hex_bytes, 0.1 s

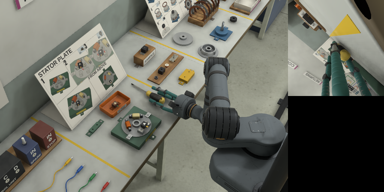R 63 1241 1158, -74 21 64, 16 98 -13, 56. Base. Camera 1274, 0 73 68, 100 -1 0

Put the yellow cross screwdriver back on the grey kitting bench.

8067497DD7F88047FD407800800800
